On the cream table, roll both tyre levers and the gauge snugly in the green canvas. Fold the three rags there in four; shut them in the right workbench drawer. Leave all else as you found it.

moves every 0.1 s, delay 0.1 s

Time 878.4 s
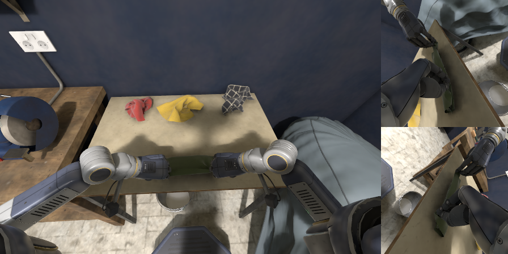C550 R523638308498594534400500495000t514545623i525544624m504551627r487547622l473549609e598618243 L470637306498594534400500495000t515452622i522442626m504451624r487451621l473450609e380601251 E497550

R502512490505500500500e511488478 L500512490505500500500
R502511492504499500500e511487484 L500511493504500501500
R502511494503499500500e509488488 L500511495503500501500
R501510495503500500500e509488489 L499510495503500500500e497496492
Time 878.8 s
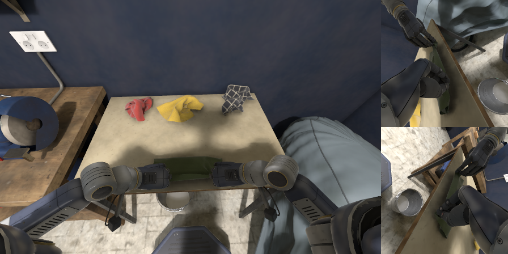C550 R524643305498592540400500494000t514545623i525544624m504551627r487547622l473549609e602613236 L470643304498592540400500495000t515452622i522442626m504451624r487451621l473450609e380603244 E497550

R501510495503500501500e509488490 L499510494503500500500e496494491
R501510494503500501500e509487491 L499510493503500500500
R502507495 L500507495
hold
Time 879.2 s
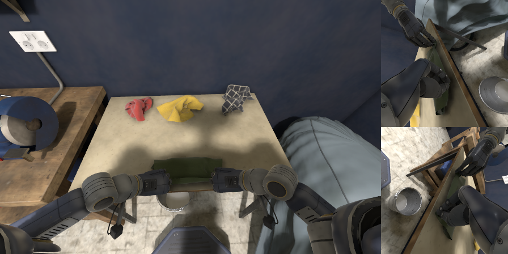C550 R524646303497590544400500495000t514545623i525544624m504551627r487547622l473549609e605609232 L470646302498590544400500495000t515452622i522442626m504451624r487451621l473450609e379602240 E497550

hold
hold
hold
hold
hold
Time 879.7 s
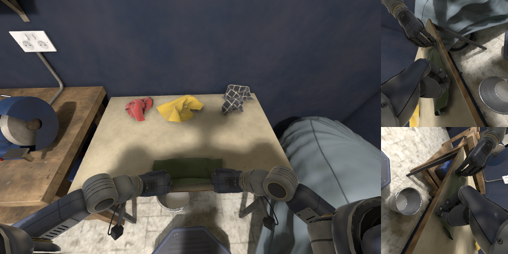C550 R524647303497590543400500495000t514545623i525544624m504551627r487547622l473549609e605608232 L470647302498590544400500495000t515452622i522442626m504451624r487451622l473450609e379602240 E497550

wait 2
Rt503515493i495493497e503496502 L499500498t502486494i498513495m500503499l500499500
R501500498t502507497i496499499m500497497r500505500l499505501e506493503 Lt501495497i498508497m500498500r500495501l499495500
R502501497t501493500i498511501m500507498r500510500l499510501e508491503 L499500497t500510501i499499499m500491501r500489501l499491500
Rt502484502i501517502m500511498r499520502l500516500e508491504 L499501497t500519502i499494499m500485501r500485500l500487500
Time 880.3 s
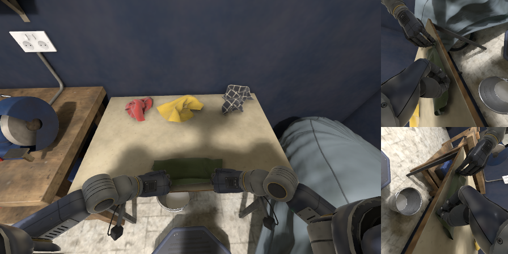C550 R524647303497590543400500495000t513545622i521546624m504553627r487550622l472552610e607606233 L470647301498590544400500495000t515452622i522442626m504450624r487449622l472447609e379601239 E497550

R501500498t503482502i501517501m501512498r500514500e507491504 L499500497t500521502i499492499l500490500
R501499498t502487502i499513501l501506499e507490504 L499499497t500514502m500490501r500493499l500493500
R502495496t500495501i499505500m500504501l500504500e511485506 L499495495t500505500i500498500m500496500l500495500
R503490494m500501500l500503500e514480507 L498489494m500499500
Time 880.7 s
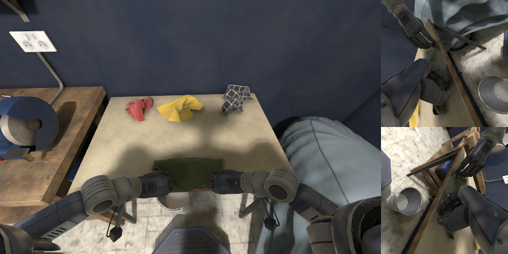C550 R525646302497590543400500495023t515527624i521565626m504566625r487565622l472565609e611601235 L469646300498590544400500495024t515472624i521434625m504434625r487435621l472435609e379600238 E497550

R503487494t500501500e514478507 L497486494t500499500
R503487494e512478507 L498487494
R502492496e508485505 L499493495
R500497498e502495502
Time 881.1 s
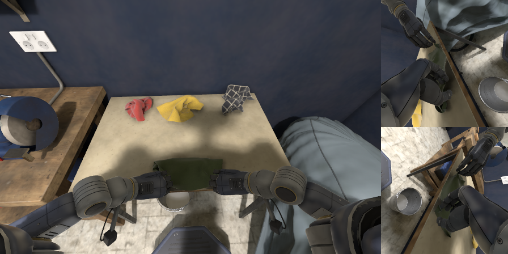C550 R526641300497590543400500495022t515528625i521565626m504566625r487565622l472568609e616592238 L468641298498590544400500495022t515472624i521435625m504434625r487435621l472433609e377598237 E497550

Re500499500
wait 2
L500499499
R501500499
hold
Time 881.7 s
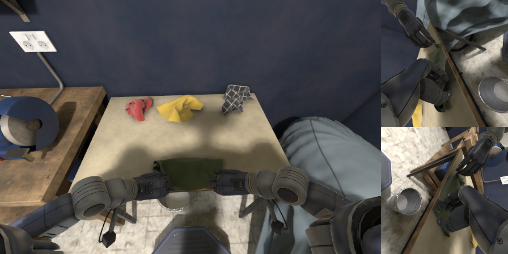C550 R526642300497590543400500495022t515528625i521565626m504566625r487565622l472568609e616592238 L468642298498590544400500495022t515472624i521435625m504434625r487435621l472433609e377598237 E497550

hold
hold
R497497504498507500500t500492500i500509500m500508501r500509500l500508500e498507508 L495496505498497500500t500509500i500491500m500491500r500491500l500491500
R493493508496513501500t500484500i500517500m500516501r500515500l500515500e494515514 L491492510495494499500
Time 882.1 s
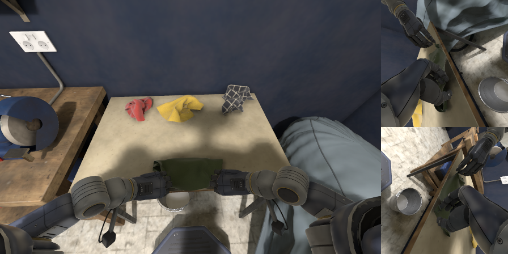C550 R526641301499591542400499499025t515527625i521567626m504567625r487567622l472569610e616593239 L467641299497590543400500493025t515473624i521433625m504433625r487433621l472431610e377598237 E497550

R491492510495515502500t500477500i500524500m500520501r500521500l500523499e490522514 L490491511494493498500
R492492511494516502500t500478500i500521500m500519500r501517501l500520497e486527513 L490491511494492498500
R492492510494516501500m500514499r500515500e482530515 L490491511494492499500l500499500
R492492509494515501500 L489491511494492499500
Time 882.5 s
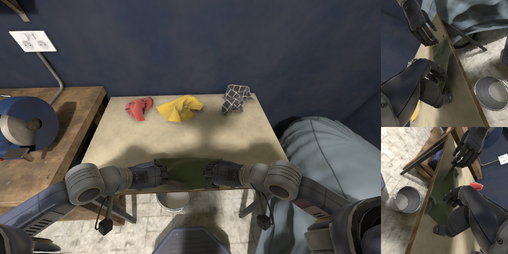C550 R523638305505594533403498522075t515502625i521593626m504591626r488590623l472593608e610604245 L463637304495594533402501482040t515480624i521426625m504425625r487426621l472424609e376597241 E497550

R492493510495515502500l500503499 L490491511495493499500
R492493510495515502500 L490491511495493499500
R492492510495515501500 L490491511494492499500
R492492511494515501500 L489491511494492499500
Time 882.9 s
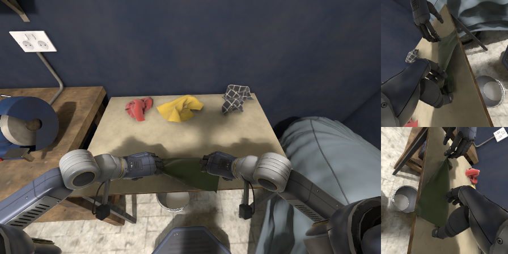C550 R519635310510597522411498546080t515499625i521594626m504594625r487595622l472595607e601615254 L458633309493597523405501469040t515481624i521426625m504425625r487426621l472423610e376595244 E497550

R492493511494515501500 L489491511494492499500
R492493510495515502500 L490491511495492499500
R489496508497516502500e470520513 L489492510496492498500
R486500506498516503500e468520508 L487493509497491498500
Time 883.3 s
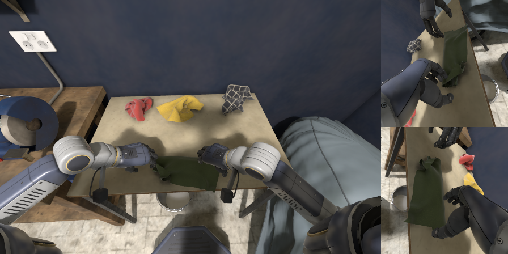C550 R515633314510599512425500566080t515499625i521594626m504594625r487595622l472596607e590623262 L453629314494599514410500457040t515481624i521426625m504425625r487426621l472423610e375593247 E497550

R484502506499516503500 L486493508498490498500
R484502507499516502500 L487493508498490498500
R484502506499516502500 L487493508497490498500
R484502506499516503500 L486493509498491498500
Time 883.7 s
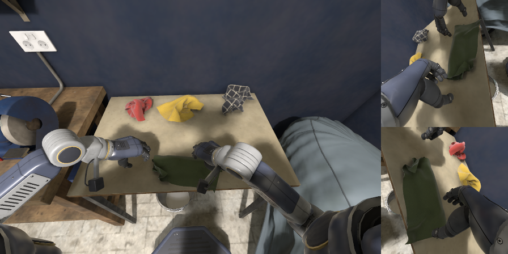C550 R509634317509599507441499581080t515499625i521594626m504594625r487595622l472596607e578628268 L448627317495599510416501445040t515481624i521426625m504425625r487426621l472423610e375592246 E497550

R485501506500516503500 L486494509498491498500
R485501506500516503500 L487493508497490498500
R485502507499516503500 L487493508497490499500
R485502507499516503500 L487493509498490499500
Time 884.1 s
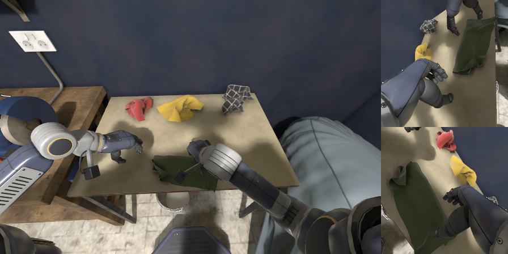C550 R501635320506600503466499594080t515499625i521594626m504594625r487595622l472596607e569629274 L441624322496600505426501432040t515481624i521426625m504425625r487426621l472423610e374591245 E497550

R485502507499516503500 L487493509498490498500
R484501506499516503500 L487493508498491498500
R484501506499516503500 L487493508498491498500
R486501506499515503500 L488493508498491498500
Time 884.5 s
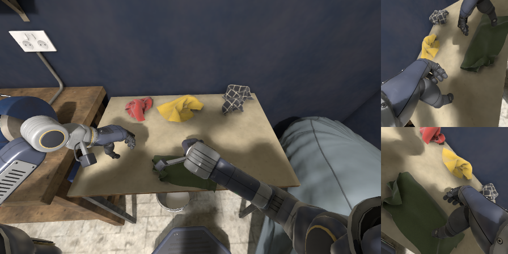C550 R494636323502600500489500599080t515499625i521594626m504594625r487595622l472596607e561628281 L435621326500600501437501422040t515481624i521426625m504425625r487426621l472423610e374590245 E497550

R492501503499510502500 L493496504498494499500
R498500500500503501500
L501499499
hold
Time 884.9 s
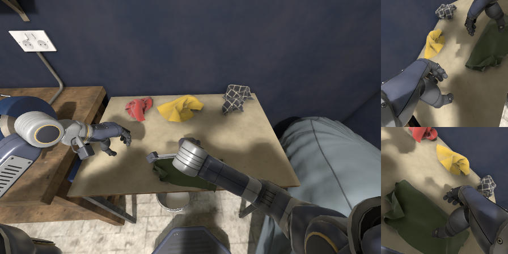C550 R492636324500600500495500600080t515499625i521594626m504594625r487595622l472596607e558627283 L433620326500600500440500420040t515481624i521426625m504425625r487426621l472423610e374589246 E497550

hold
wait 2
L502500499
hold
hold
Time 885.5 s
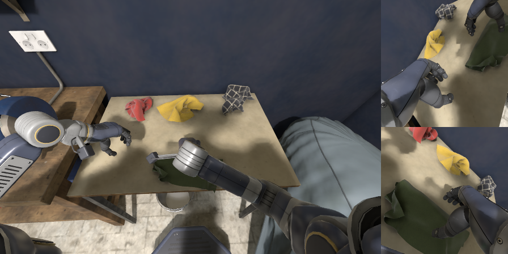C550 R492636324500600500495500600080t515499625i521594626m504594625r487595622l472596607e558627283 L434620326500600500440500420040t515481624i521426625m504425625r487426621l472423610e374589246 E497550

hold
R501509500500503500500
R501519501500505500500e503505490
R502523502500506500500e504506487
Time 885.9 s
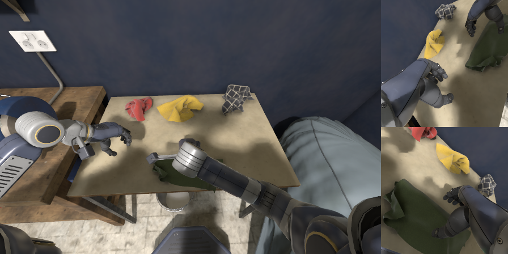C550 R492640324501600499499501600080t515499625i521594626m504594625r487595622l472596607e558628281 L434620326500600500440500420040t515481624i521426625m504425625r487426621l472423610e374589246 E497550

R502521502501505501500e503506487
R501515500501503501500
R500508499
R500505499
